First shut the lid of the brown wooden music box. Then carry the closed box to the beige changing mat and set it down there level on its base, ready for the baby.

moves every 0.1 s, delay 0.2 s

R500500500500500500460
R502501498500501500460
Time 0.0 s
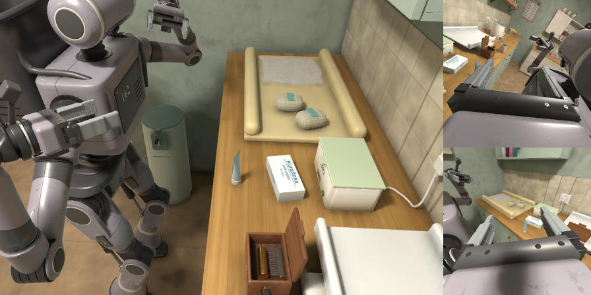C540 R443588379574508567567481428094e402655340 L460587486511507401404474488094e466645576

R506504495500503501460
R513508491501505502500
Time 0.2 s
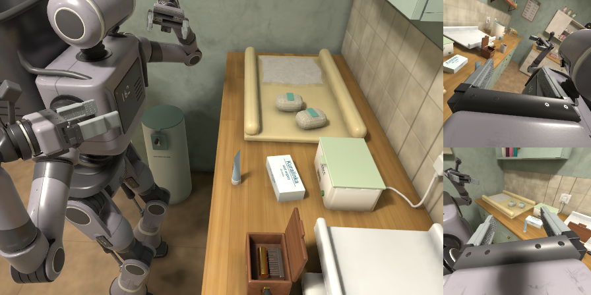C540 R443588379574508567567481428094e402655340 L460587486511507401404474488094e466645576

R521512486502508502460
R529517480502512503460
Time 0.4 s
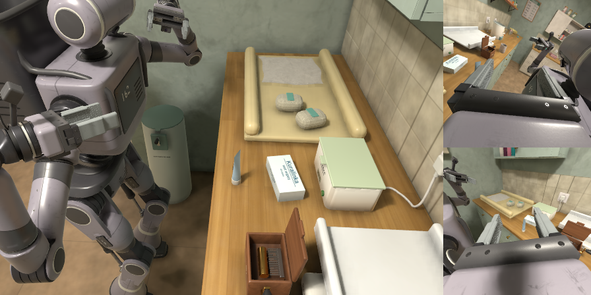C540 R445589378576508565565481427055e402656341 L460587486511507401404474488094e466645576

R535521476503515504460
R537522474503516505463
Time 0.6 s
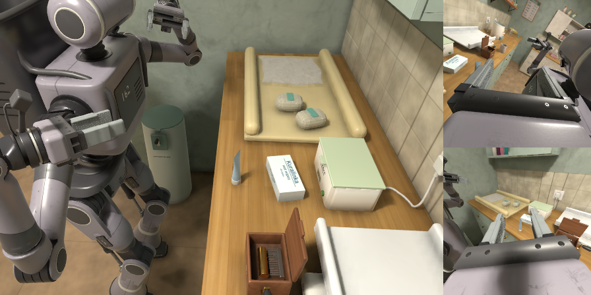C540 R450592374580509560560484422051e402658342 L460587486511507401404474488094e466645576

R539523473503517505500
R540523473503518505500
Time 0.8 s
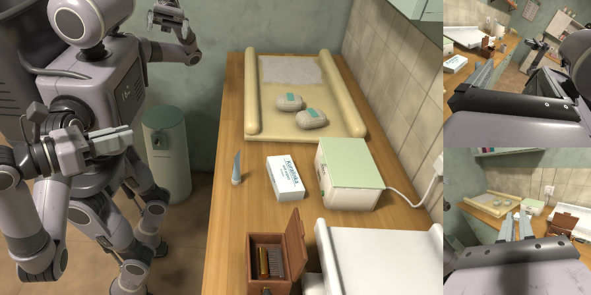C540 R458597369585510551552488415014e401661344 L460587486511507401404474488094e466645576

R540522474503518505500
R540520476503518505500
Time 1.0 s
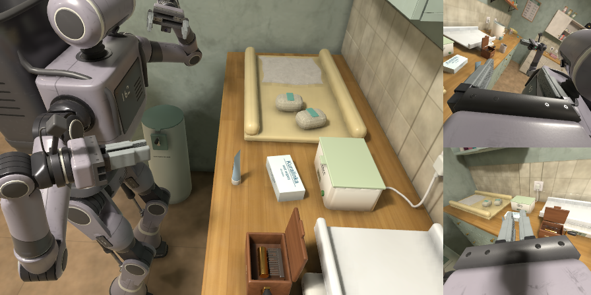C540 R466601363591513540542491409006e400664346 L460587486511507401404474488094e466645576

R539519478503517505500
R538518479503517505500
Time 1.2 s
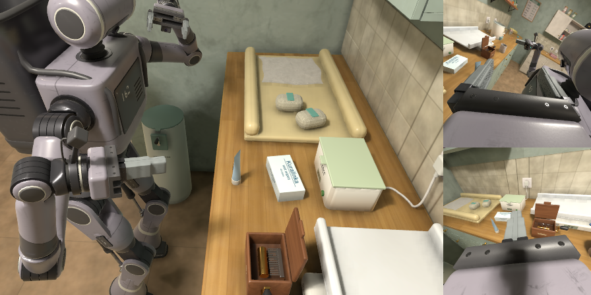C540 R474606358594516529530495405000e398665347 L460587486511507401404474488094e466645576

R538517481503518505500
R538515484503518505500
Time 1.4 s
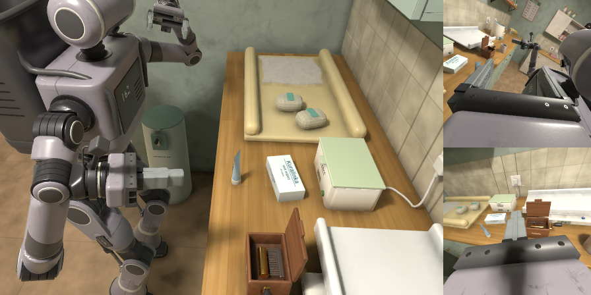C540 R483611354597519517518497402000e397664346 L460587486511507401404474488094e466645576

R538513487504518505500
R537511489504518505500
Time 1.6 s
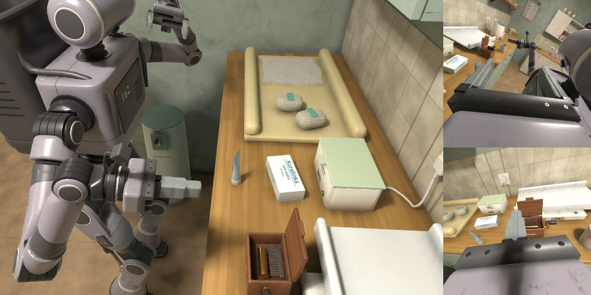C540 R491614350597523505505500400000e397662345 L460587486511507401404474488094e466645576

R536510491504517505500
R534508493503516504500
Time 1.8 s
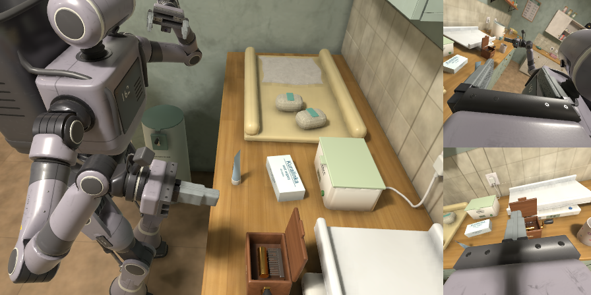C540 R499617347596527493492503400000e399658342 L460587486511507401404474488094e466645576

R531506495503515504500
R529504495503515504500e540488501
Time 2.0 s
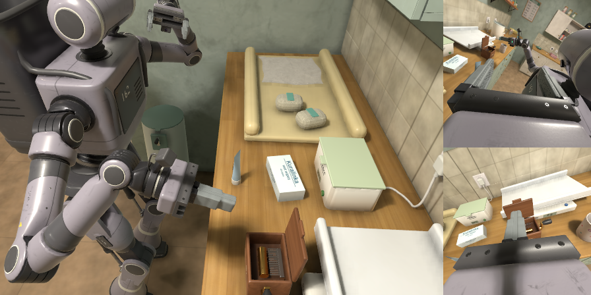C540 R506619345593531483480504402000e402651338 L460587486511507401404474488094e466645576

R530503497503516504500e555504513
R534502501503517505500
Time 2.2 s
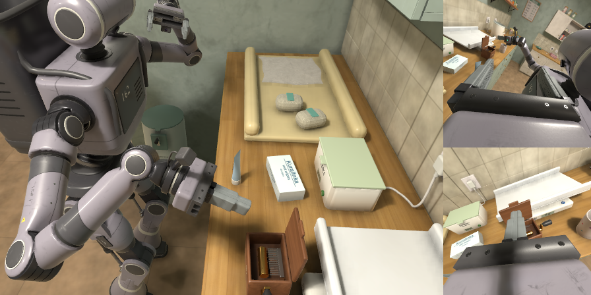C540 R513621344590534473470505405000e407644336 L460587486511507401404474488094e466645576

R535500504503518505500
R534499507503518505500e557490526
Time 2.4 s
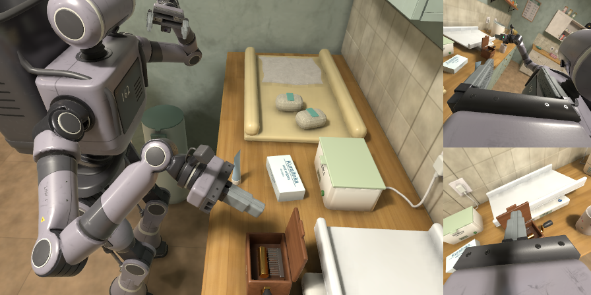C540 R519622344585538464459506409000e418645338 L460587486511507401404474488094e466645576

R534499510504517505500e550479524
R533498510504517505500e542468521
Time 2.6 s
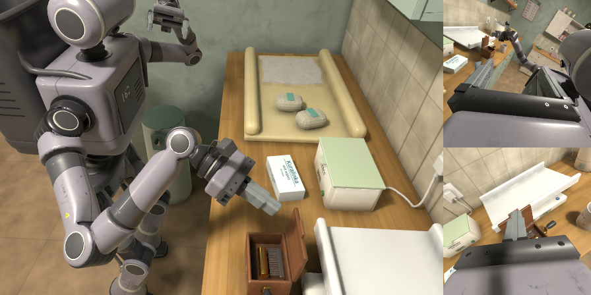C540 R527622345578542454447506416000e431645343 L460587486511507401404474488094e466645576

R532498511503517505500e539462523
R530498510503517505500e536462527
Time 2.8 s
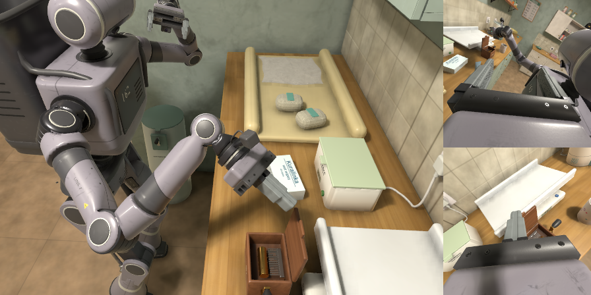C540 R534621348570546446437505423000e442641349 L460587486511507401404474488094e466645577

R527500509503516505500e532465530
R524502507503515505500e528471533
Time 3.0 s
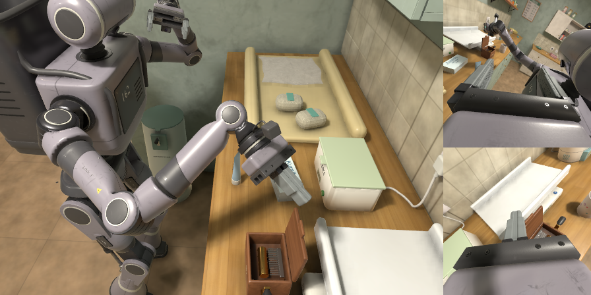C540 R541621350561550438427504432000e451633354 L460587486511507401404474488094e466645577

R520504506503513504500e523476533 Le500499500
R515505504503511503500e518480529
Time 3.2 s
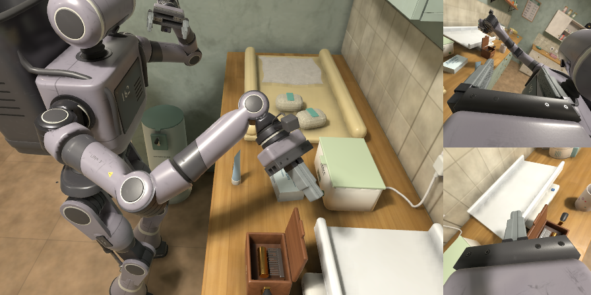C540 R546620352551553432419502441000e458625360 L460587486511507401404474488094e466645577

R510504502502508502500e511484521
R506503501502505501500
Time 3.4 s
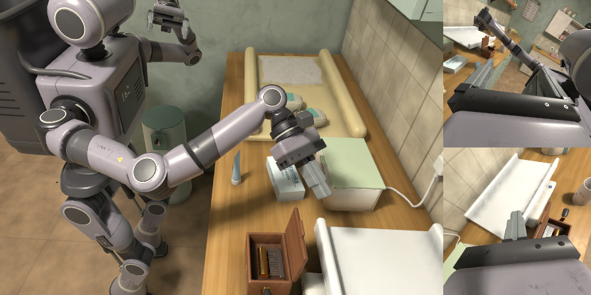C540 R550621353543555428414501449000e463620367 L460587486511507401404474488094e466644577

R503502501
hold
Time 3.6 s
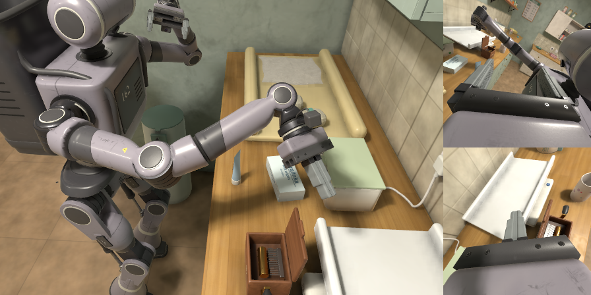C540 R552621353538557427411500454000e466616372 L460587486511507401404474488094e466644577

hold
R500501499
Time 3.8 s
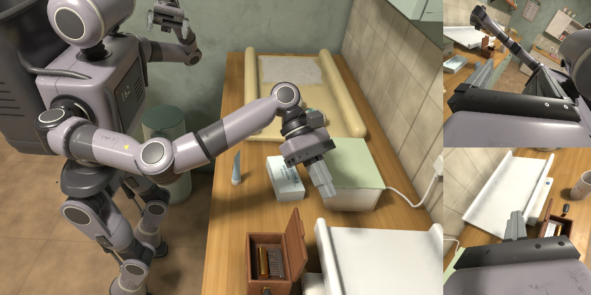C540 R552622354537557427411500455000e467615374 L460587486511507401404474488094e466645577

R500506496e499499496
R499512492e497498491
R498520486e493501485
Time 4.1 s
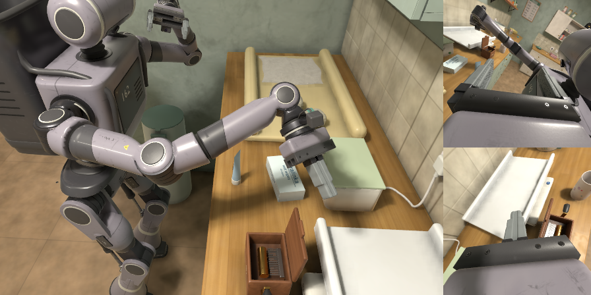C540 R552622353537557427411500455000e467615374 L460587486511507401404474488094e466645577

R497525483e490504482
R490524484500500501500e488504479
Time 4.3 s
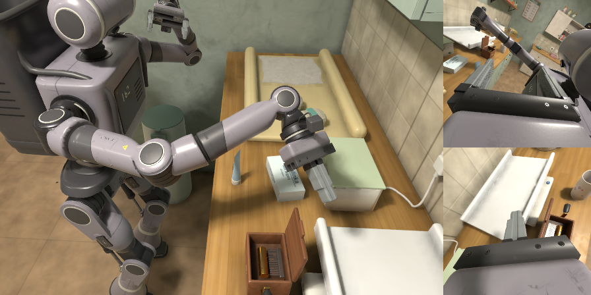C540 R552624352537557427411500455000e466615372 L460587486511507401404474488094e466645577

R483516489e484502476
R475507495e482495474
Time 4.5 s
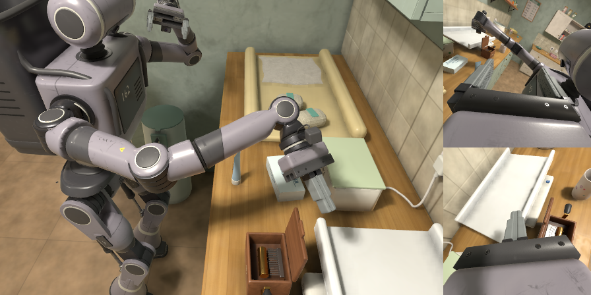C540 R551629348537557427411501455000e464616368 L460587486511507401404474488094e466645577

R470502499e478491473
R467501500e477495474
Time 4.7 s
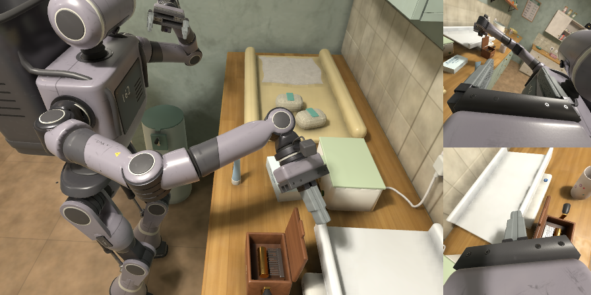C540 R548633346537557427411500455000e461616363 L460587486511507401404474488094e466644577

R465504500e477500476
R465509500
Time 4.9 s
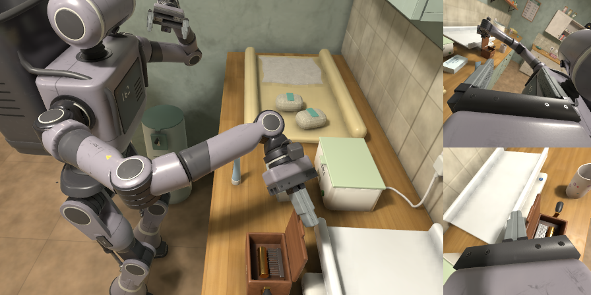C540 R542633345537557427411500455000e456615358 L460587486511507401404474488094e466645577

R467512500
R472516501
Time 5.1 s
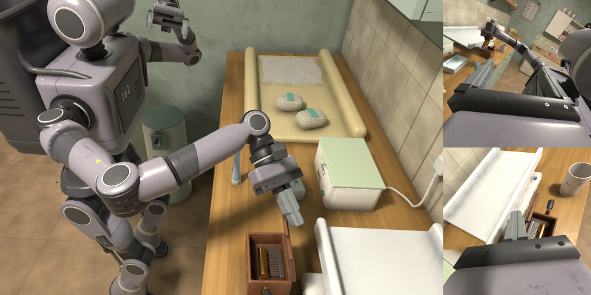C540 R535634345537557427411500455000e451614352 L460587486511506401404474488094e466645577

R477520501
R483520500
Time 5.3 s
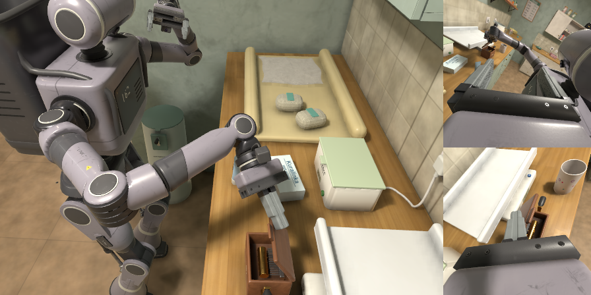C540 R528636346537557427411500455000e446616348 L460587486511507401404474488094e466645577

R488518500
R492516500
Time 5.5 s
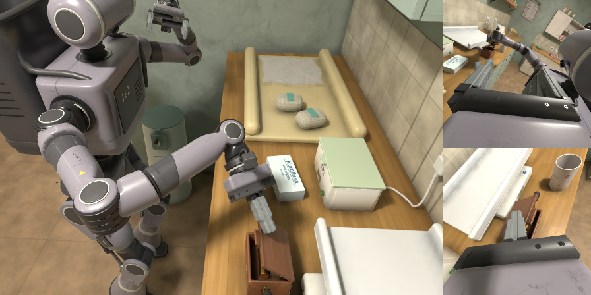C540 R522641346537557427411500455000e443618345 L460587486511507401404474488094e466645577

R495514500
R497513500
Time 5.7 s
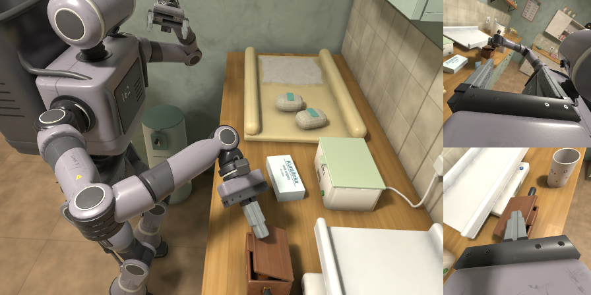C540 R520644346537557427411500455000e441619344 L460587486511507401404474488094e466645577

R498513500
R499513500
